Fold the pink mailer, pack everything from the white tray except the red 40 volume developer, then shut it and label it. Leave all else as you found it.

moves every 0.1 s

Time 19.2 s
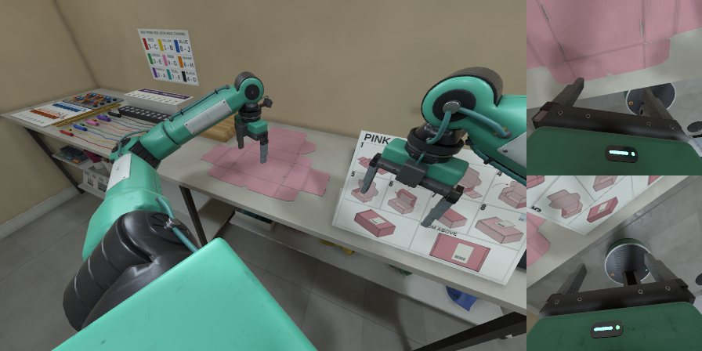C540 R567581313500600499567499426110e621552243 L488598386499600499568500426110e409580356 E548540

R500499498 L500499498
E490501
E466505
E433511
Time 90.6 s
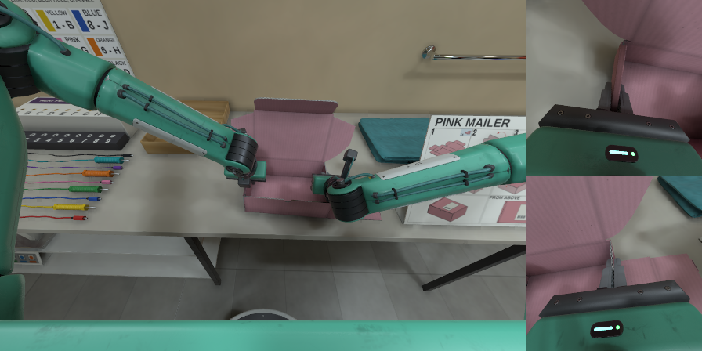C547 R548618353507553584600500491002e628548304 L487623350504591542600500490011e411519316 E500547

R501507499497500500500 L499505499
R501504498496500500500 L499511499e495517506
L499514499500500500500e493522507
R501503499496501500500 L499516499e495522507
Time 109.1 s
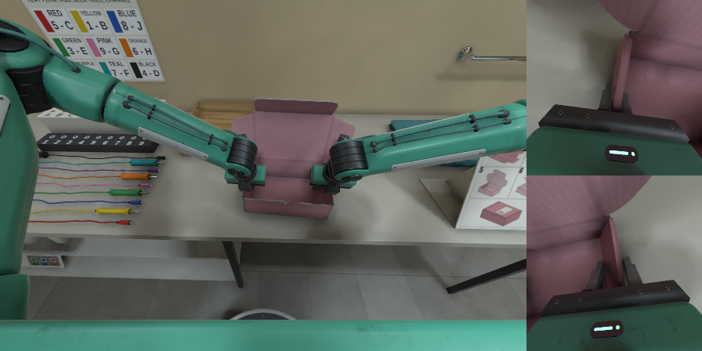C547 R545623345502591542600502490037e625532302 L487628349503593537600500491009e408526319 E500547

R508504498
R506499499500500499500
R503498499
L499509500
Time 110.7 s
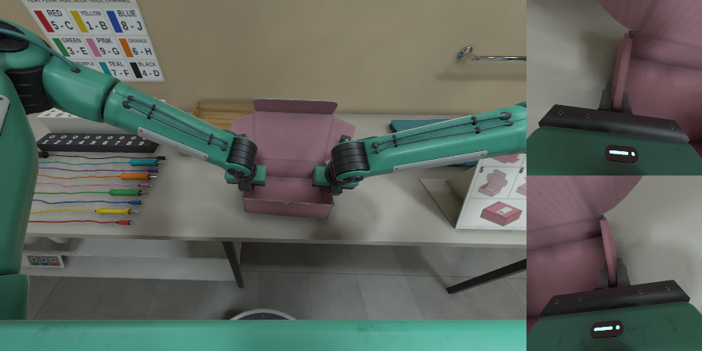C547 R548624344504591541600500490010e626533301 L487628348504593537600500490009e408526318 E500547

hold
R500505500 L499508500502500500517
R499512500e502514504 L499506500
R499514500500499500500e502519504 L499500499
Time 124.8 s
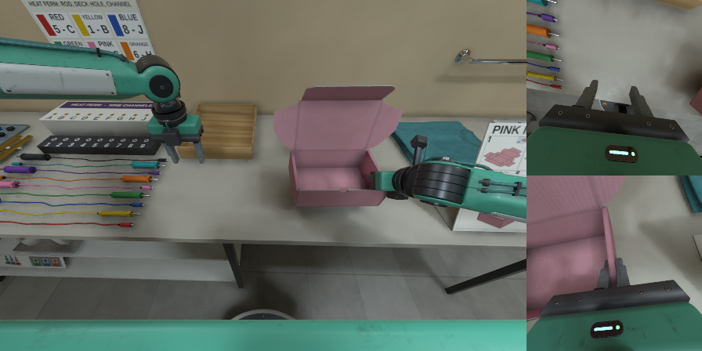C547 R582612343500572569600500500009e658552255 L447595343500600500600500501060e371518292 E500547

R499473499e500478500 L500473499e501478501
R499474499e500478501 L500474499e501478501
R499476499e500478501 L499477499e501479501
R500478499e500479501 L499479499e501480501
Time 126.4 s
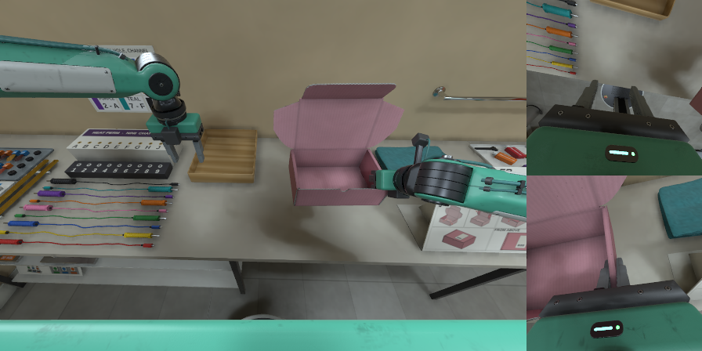C547 R582612343500572569600500500009e658553255 L447595343500600500600500501060e371518292 E500547

hold
R499498499
hold
hold
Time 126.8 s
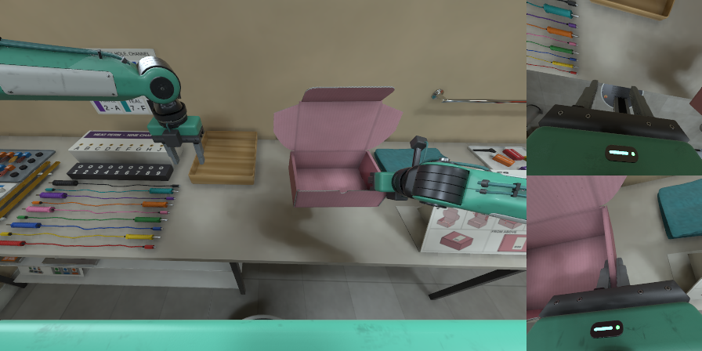C547 R582613343500573569600500500009e658553255 L447596343500600500600500501060e371518292 E500547

hold
B499498500
B494492500
B487482499
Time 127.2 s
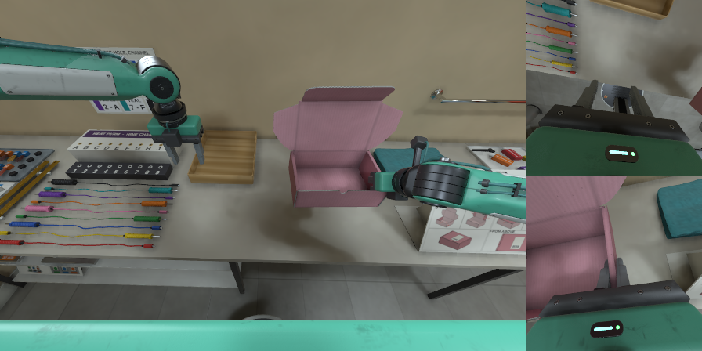C548 R583613342500573569600499500009e658552254 L447596343500600500600500501060e372518292 E500547

B479472498
B472462498
B467455498
B463450497
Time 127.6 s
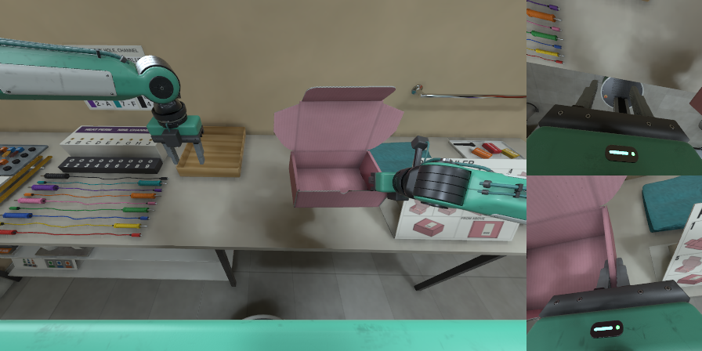C548 R583613342500572569600499500009e658553254 L447595343500600500600500501060e372518292 E500547

B462448497
B462448497
B464451498
B467456498
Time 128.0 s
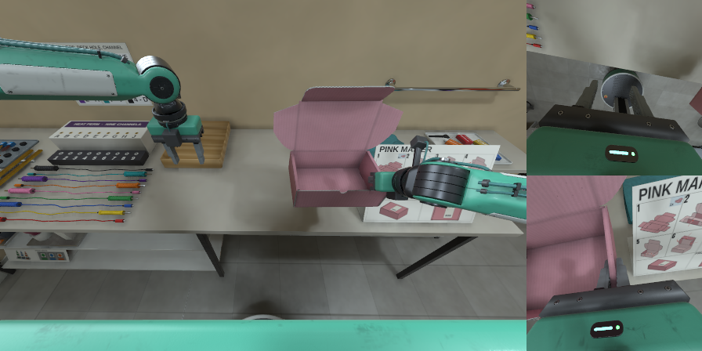C547 R582613343500572569600500500009e657553255 L447595343499600500600501501060e371518292 E500547

B473463498
B479472498
B487482499
B495492499
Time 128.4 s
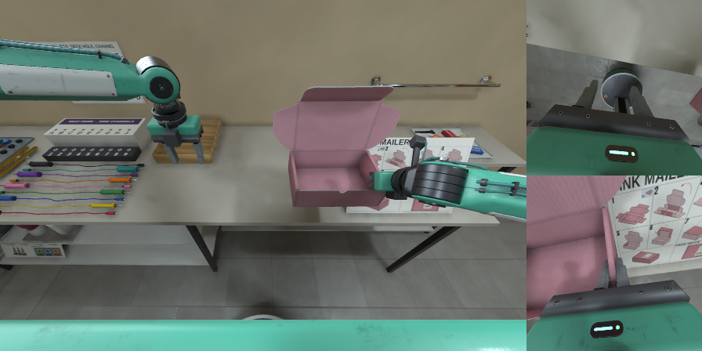C547 R581613344500572569600500500009e656552257 L446595344499600500600501501060e370519293 E500547

B499496500
B500494500
B500489500
B500484500
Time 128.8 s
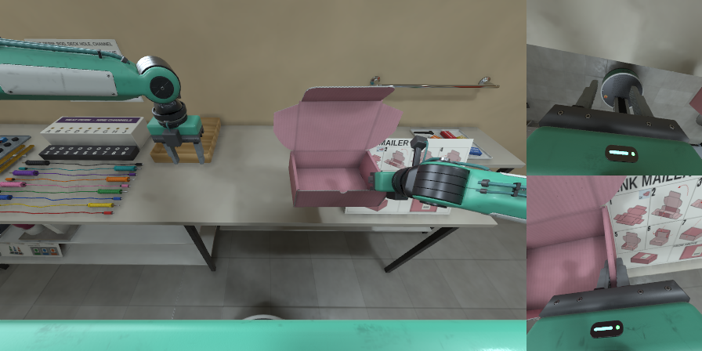C548 R583613343500573569600499500009e658553255 L447596343500600500600500501060e372518292 E500547

B500479500
B500474500
B500470500
B500466501
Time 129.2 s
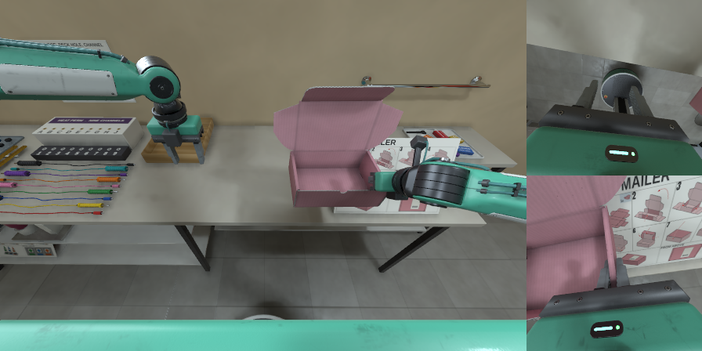C547 R582613343500572569600499500009e658553255 L447596343500600500600500501060e372518292 E500547

B501462501
B500458500
B500453500
B500450500
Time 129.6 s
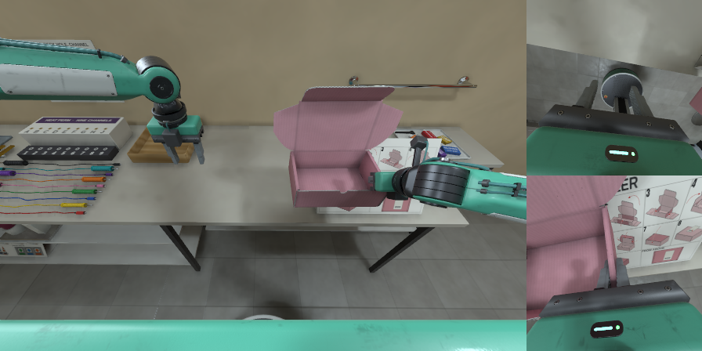C547 R582613343500572569600499500009e656553255 L447596343500600500600500501060e369518292 E500547

B500446501
B500443500
B500439500
B500437500
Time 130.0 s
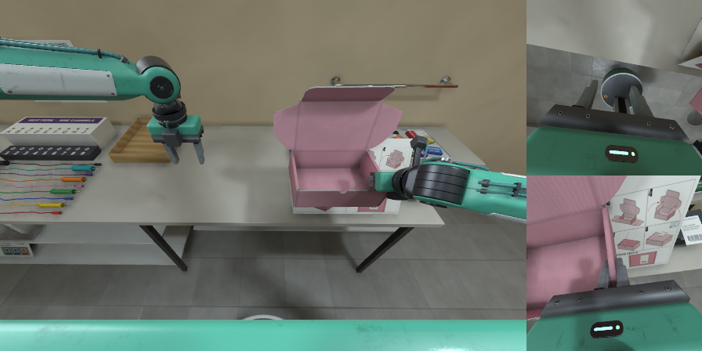C547 R582613343500572569600499500009e655553255 L447596343500600500600500501060e368518292 E500547

B500434501
B500432501
B500430501
B500428500
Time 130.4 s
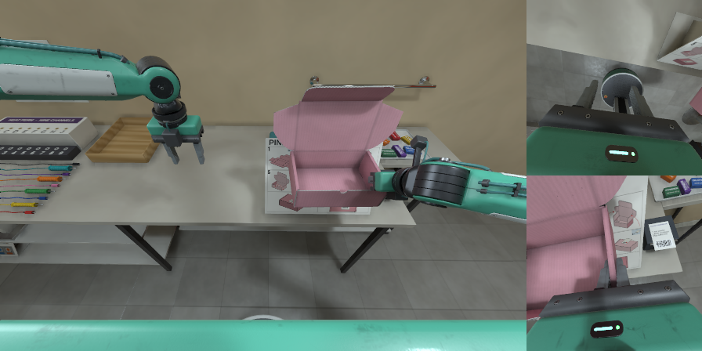C547 R582613343500572569600499500009e658553255 L447596343500600500600500501060e371518292 E500547

B500426500
B500424500
B500423501
B500423501
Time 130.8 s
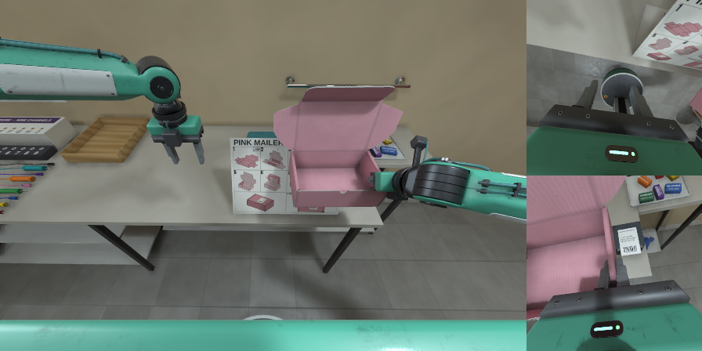C547 R582613343500572569600500500009e654553255 L447595343500600500600500501060e367518292 E500547

B500423501
B500422500
B500422500
B500422500
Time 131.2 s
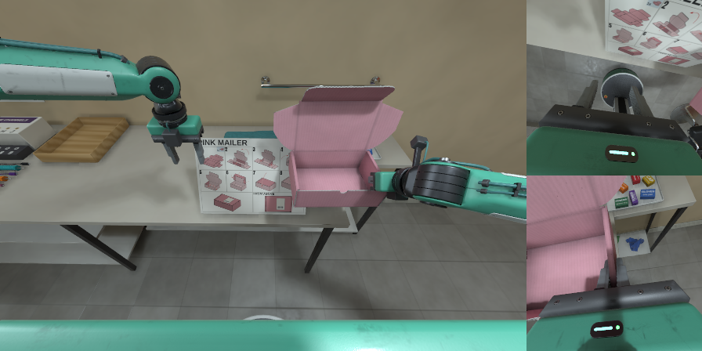C547 R582613343500572569600500500009e654553255 L447596343500600500600500501060e367518292 E500547

B500423501
B500424501
B500425500
B500427500
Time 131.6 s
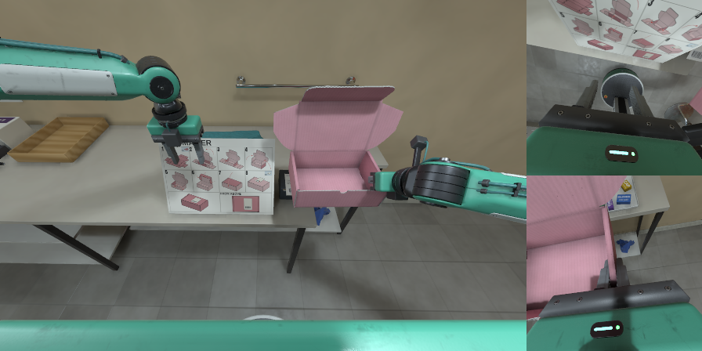C547 R582613343500572569600500500009e654553255 L447595343500600500600500501060e367518292 E500547

B500429501
B500430501
B500433500
B500435500
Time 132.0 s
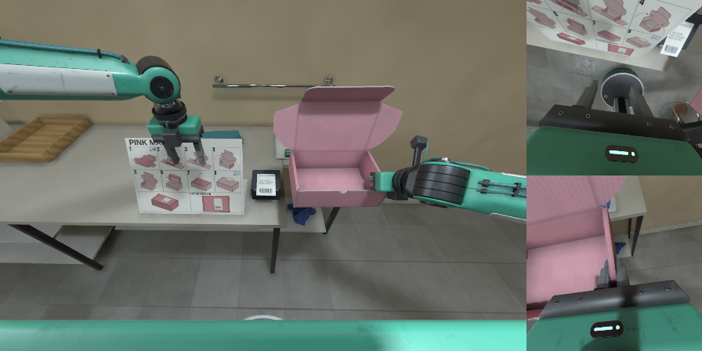C547 R582613343500572569600500500009e654553255 L447595343499600500600501501060e368518292 E500547

B500438500
B500441501
B500445501
B500448500
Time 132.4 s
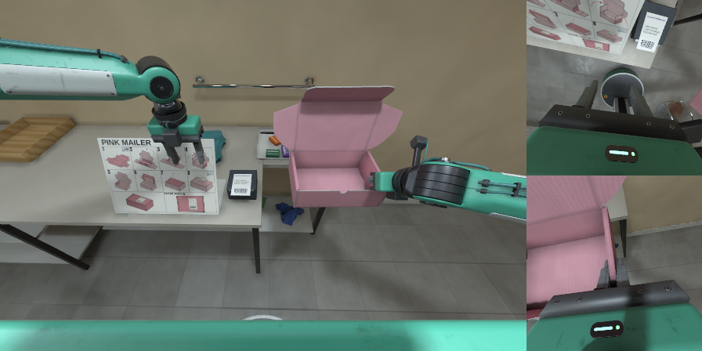C547 R582613343500572569600500500009e657553255 L447595343499600500600501501060e371518292 E500547

B500451500
B500455500
B500459500
B500463500
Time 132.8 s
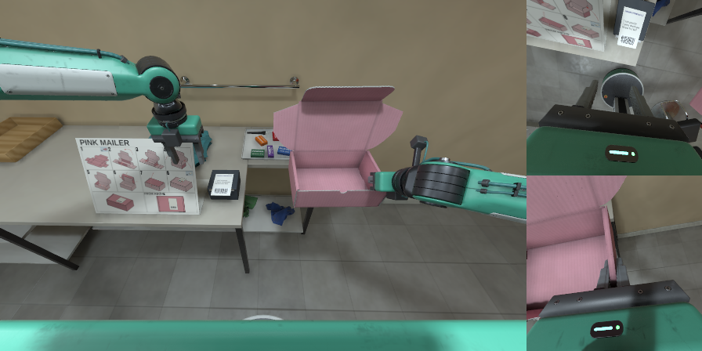C547 R582613343500572569600500500009e655553255 L447595343499600500600501501060e369518292 E500547

B500468501
B500472501
B500476500
B500481500
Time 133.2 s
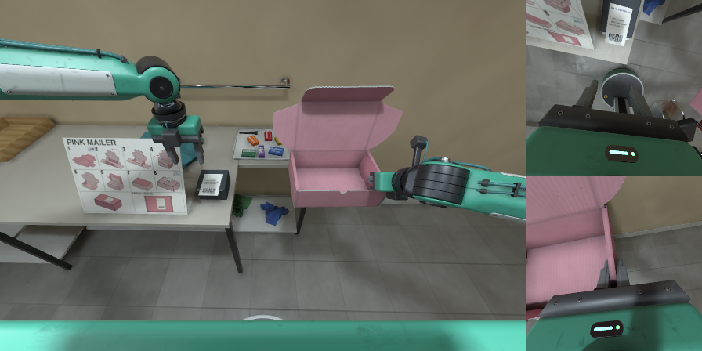C547 R582613343500572569600500500009e656553255 L446595343499600500600501501060e370518292 E500547

B500486500
B500490500
hold
B503495500
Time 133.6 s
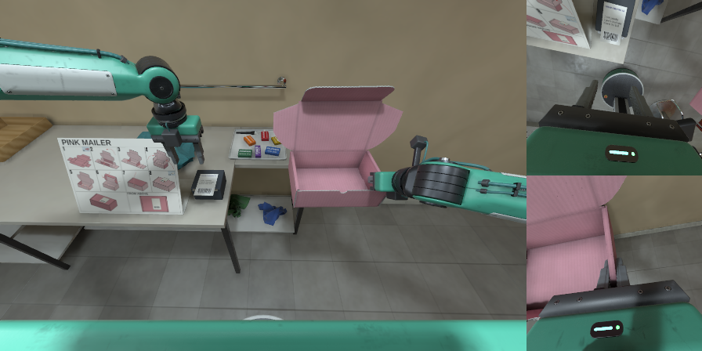C547 R582613343500572569600500500009e657553255 L446595343499600500600501501060e371518292 E500547

B509487500
B517474500
B524462500
B530454500
